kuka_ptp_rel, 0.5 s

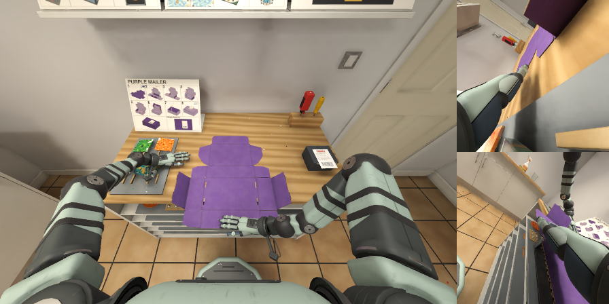R joints 90 27 14 124 -38 13 -109, 278 -42 826, -7 31 -95, 33 91 27, 25, tips 46 87 62, 23 120 82, 4 129 85, -14 121 82. L joints 76 37 40 41 -31 -43 -90, 609 283 833, 24 -20 -95, -38 88 -28, 25, tips 46 -87 62, 22 -119 83, 3 -129 85, -14 -121 82. Torso joints 791. Base. Head 0 50. Camera 132 1 1520, 64 0 -77, 0 -100 0

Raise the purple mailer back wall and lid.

R: PTP_REL {A1 -3.49, A2 -0.69, A3 0.48, A4 -3.42, A5 -0.93, A6 -0.59, A7 -0.38}
R: GRIP(24.8)
L: PTP_REL {A1 0.45, A2 -1.92, A3 -0.58, A4 0.22, A5 0.58, A6 1.24, A7 0.10}
